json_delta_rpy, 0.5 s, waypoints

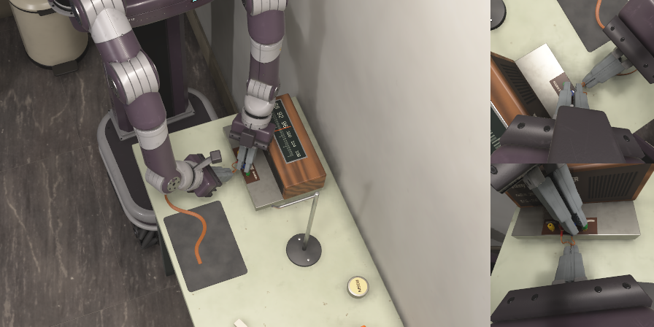R 443 8 22, -10 72 -69, 99 13 -1, 1. L 448 56 49, 33 -33 -88, -72 -70 -1, 9. Camera 1291 -375 1782, -43 22 -88, 41 91 3

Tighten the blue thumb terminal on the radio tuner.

{"right": {"position": {"x": -0.1, "y": -0.5, "z": 0.0}, "rotation": {"roll": 0.1, "pitch": 0.0, "yaw": 0.0}, "grip": 0.00}, "left": {"position": {"x": -0.4, "y": 0.3, "z": 0.1}, "rotation": {"roll": 0.1, "pitch": 0.1, "yaw": 0.0}, "grip": 0.25}}
